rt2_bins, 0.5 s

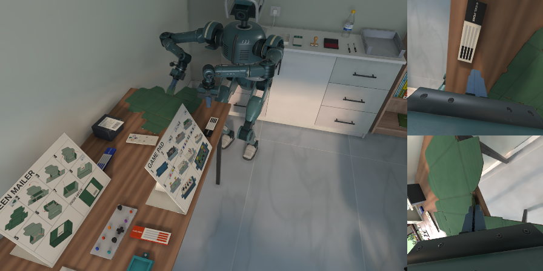R 440 -282 39, 58 -16 -80, -81 -4 -58, 2. L 537 59 100, 0 1 -100, 28 -96 -1, 0. Base. Camera 1617 729 1048, -61 -40 -68, -54 84 -1

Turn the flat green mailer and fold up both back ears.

0 140 89 130 126 138 195 255 128 128 128 128 128 128 254 128 128 128
